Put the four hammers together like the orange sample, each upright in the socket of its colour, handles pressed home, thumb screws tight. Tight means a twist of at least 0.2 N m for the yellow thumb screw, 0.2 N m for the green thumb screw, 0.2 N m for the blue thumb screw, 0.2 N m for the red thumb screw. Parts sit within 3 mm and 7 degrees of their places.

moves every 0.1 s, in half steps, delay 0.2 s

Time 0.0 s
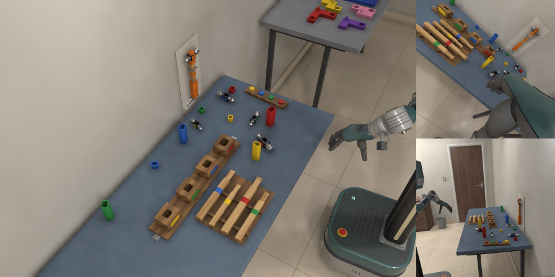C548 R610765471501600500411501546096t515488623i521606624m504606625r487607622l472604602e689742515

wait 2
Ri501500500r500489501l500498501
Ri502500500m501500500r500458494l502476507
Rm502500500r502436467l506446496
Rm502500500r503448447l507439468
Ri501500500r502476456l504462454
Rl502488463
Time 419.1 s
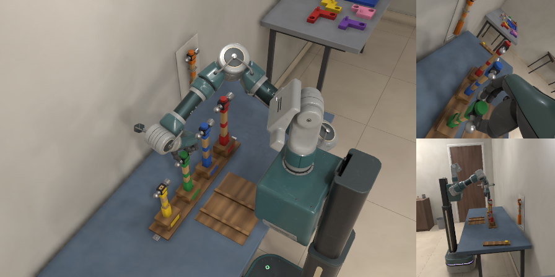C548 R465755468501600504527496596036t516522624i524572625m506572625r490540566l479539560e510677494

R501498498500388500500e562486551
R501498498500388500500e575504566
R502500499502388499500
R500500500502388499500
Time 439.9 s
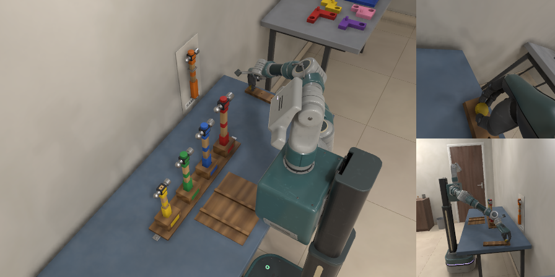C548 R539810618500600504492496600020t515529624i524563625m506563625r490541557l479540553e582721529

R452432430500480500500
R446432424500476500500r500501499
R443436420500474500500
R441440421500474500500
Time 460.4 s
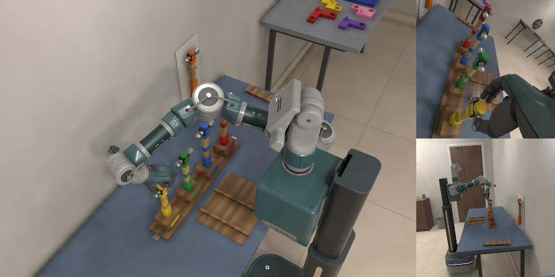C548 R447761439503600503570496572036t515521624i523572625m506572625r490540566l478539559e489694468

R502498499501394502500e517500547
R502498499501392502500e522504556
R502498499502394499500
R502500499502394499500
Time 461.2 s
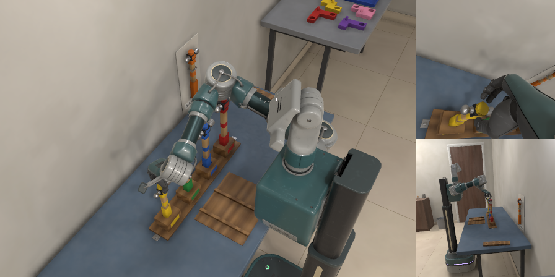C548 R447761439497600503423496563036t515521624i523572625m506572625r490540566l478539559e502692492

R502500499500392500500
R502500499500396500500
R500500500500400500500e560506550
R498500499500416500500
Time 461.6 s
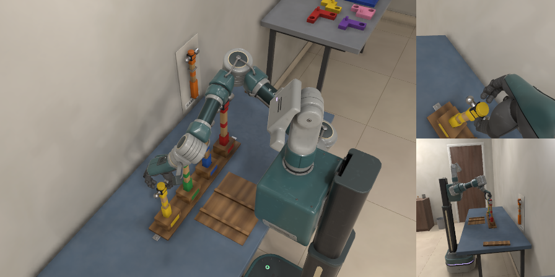C548 R447761439496600501400496500036t515521624i523572625m506572625r490540566l478539559e516694509

R496498499500436500500
R498500499499464498500
hold
hold
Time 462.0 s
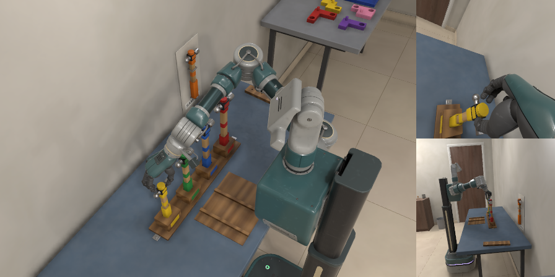C548 R447761439497600499411496454036t515521624i523572625m506572625r490540566l478539559e522694513

hold
R501500498500500500500m500501500
R500502500t501508499i500497500m500497500r500500499
Rt500502500i500499500m500499500r500499500
Rt500504500i500494500m500496500
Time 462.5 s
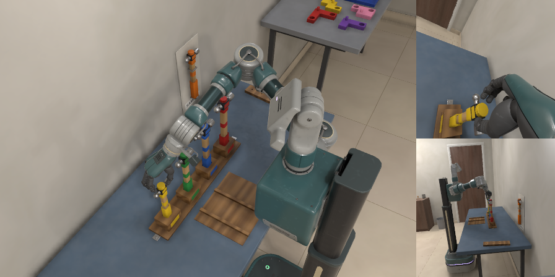C548 R447761440497600498412496453035t515523624i523572625m506572625r490540566l478539559e522695513

Rt499502501i500496501m500496501r500500501
R501498496i500496500
Rt500504500i500495500m500496500
Rt501510498i500494499m500495499r500500499
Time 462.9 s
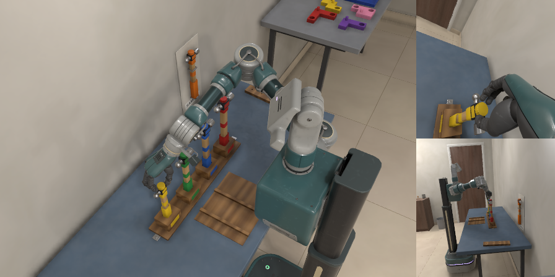C548 R447761440497600498412496454026t515527625i523567626m506567626r490540566l478539559e522695514

Rt502524492i499488497m499489496r500500497l501500498
R501500498500502500500t502524491i499489496m499489495
R501500498500520500500t502522492i498488496r500500497l501501497
R501500498500546500500t502519494i498489497m500490496r500500497
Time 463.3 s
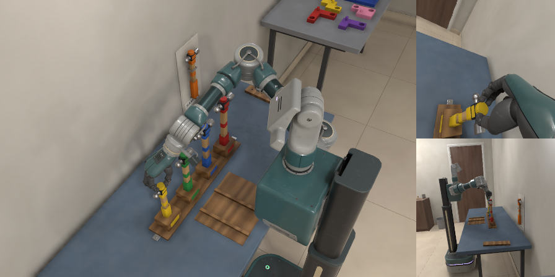C548 R447761440497600498411496454019t515531624i524564625m506565625r490540564l479539558e522695513

R501500496501574502500t502518495i498490497m500491497r500500497l501500498e467514480
R501500496501596502500t503517495i499491497m500492497r500500497l500500498
R499500496498606501500t503515496i499492498r500500497l500500498
R499500496498608501500t503513496i499493498m500493498l500500498
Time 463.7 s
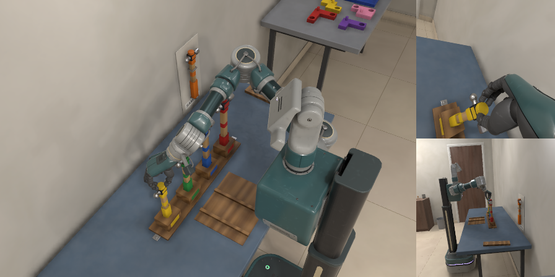C548 R447761440496600500400496501019t514530624i524563625m506564625r490540561l479540555e516696509

R499500496500608500500t503512496i498494498m500494498r500501497l500501498
R501500496502608499500t503511497i498495498m500495498l500501498e432484411
R501500496502608499500l500501498
R501500498500610500500t503512497r499501499e443530422
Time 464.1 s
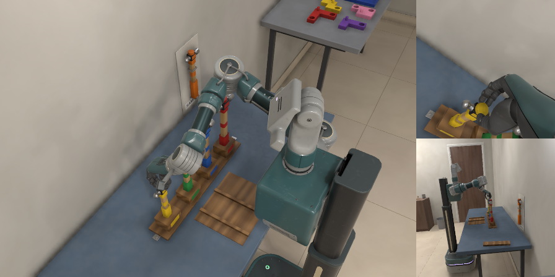C548 R447761440497600502429496571019t514529624i524563625m506564625r491541558l479541553e502694493

R501500498499610498500t503514496i499493498m500494498l500501499
R501500498499608498500t503515496i499492498m500493498r499501499e464522437
R501500498500606500500r500502499e474490435
R501500498500606500500t503515496e480476437
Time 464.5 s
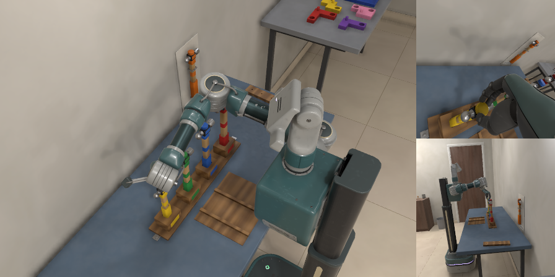C548 R447761440500600504500496600019t515530624i524564625m506565625r490542556l478542551e492699479

R501500498500608500500e488480449
R502500499498608501500t502513497e488496464
R502500499498606501500m500494498e493508483
R502500499498606501500t502512497i499493498
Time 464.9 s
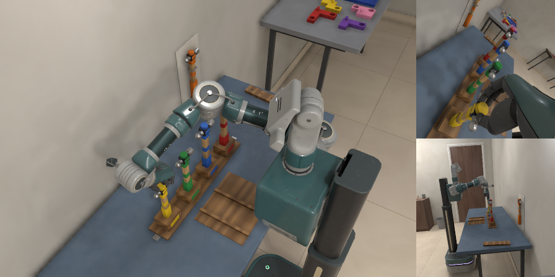C548 R447761440503600503577496563019t515530624i524563625m506564625r490543556l478542551e489695468

R502500499498606501500t502512497m500495498e500540529
R502500499498608501500t502510497i499494498e506556552
R502500501498608501500m500496498
R504500501500606500500t502509498i499495499
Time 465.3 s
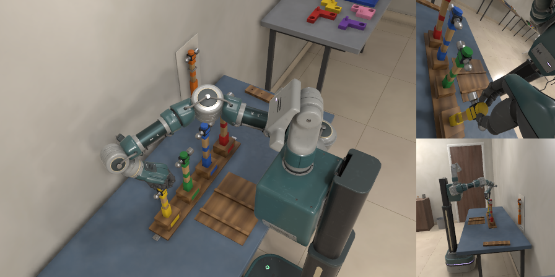C548 R446761439504600500600496500019t514530624i524563625m506565625r490543556l478542551e489702473

R504500501501606502500t503510498
R502500499501608502500t503513496i498494498m500495498
R502500499498608501500e560486587
R502500499498608501500t503512497
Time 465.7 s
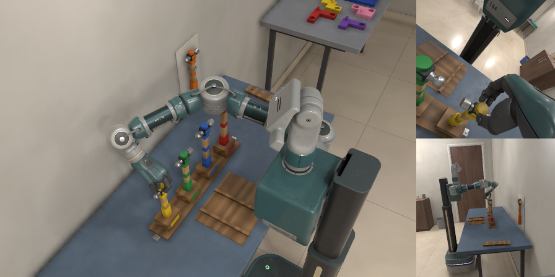C548 R447761440503600498564496423020t515529624i523563625m506564625r490543556l478542551e497704490

R504498499499608502500t503513497i499493498m500494498
R503498497499606502500t503515496i499491498m500493498
R503498497499606502500t503516496
R503498495501604502500
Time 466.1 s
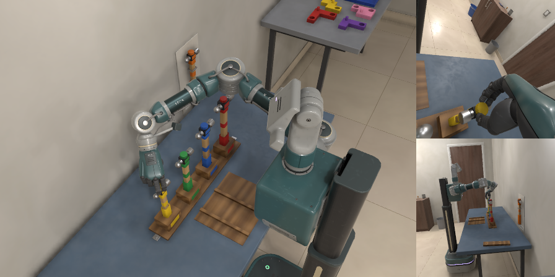C548 R447761440500600496492496400019t515530624i524563625m506564625r490543556l478542551e511698506

R503498495501586502500t502514496i499492498m500494498
R501500496501560502500t502509497i499495498m500496498
R501498496501526502500t501503499i500498499m500498499
R501498498500496500500t501500500i500501500m500501500
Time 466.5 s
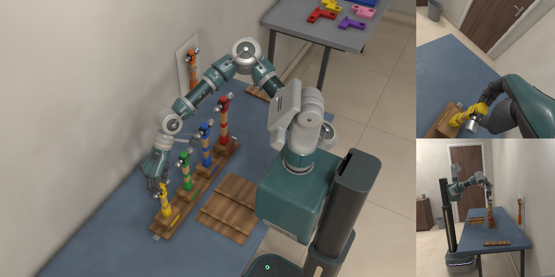C548 R447761440498600497443496418020t514529624i524563625m506564625r490543556l478542551e520680506

R500498500500470500500t501500500i500502500
R500498500500452500500t500499500i500502500m500502500
R501500498502428499500t500498500i500503500m500503500
R501500498502410499500t499495500i500506500m500506500r500499501l500499501
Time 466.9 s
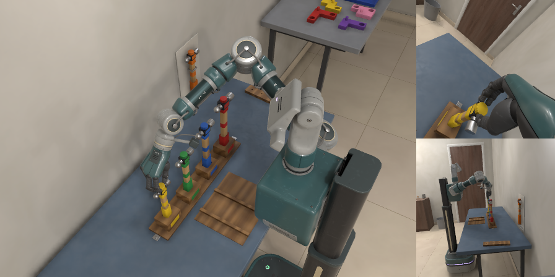C548 R447761440498600496457496410023t515527625i524565625m506566625r490543556l478542551e519687508

R499500496500400500500t500494500i500507500r500499502l500500503
R499500496499398498500r500498506l500498505
R501502496501396498500t500498500i500502500r500499504l500499503
R503500495502396499500r500499507l501498505
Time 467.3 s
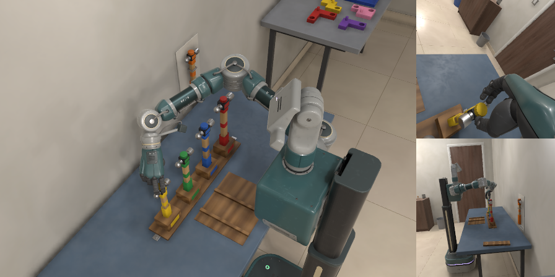C548 R447761440501600496533495406036t515521625i524572625m506572625r490541560l478540555e507701503

R501500496502398499500r500499505
R501500496504398499500l501499503e442518410
R501500496504398501500l500500502
R501500496504396501500
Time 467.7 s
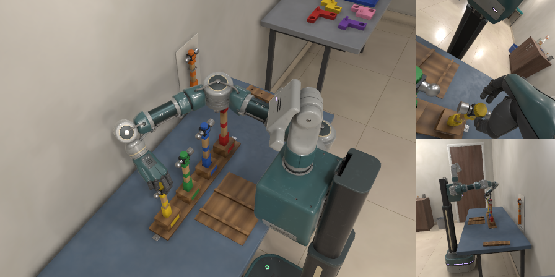C548 R447761440503600497584496445036t515521625i524572625m506572625r490540565l479539559e494706486

R501500498504396501500e472462423
R501500498504398499500e485440430
R502498499504398499500e493442444
R502498499502398499500
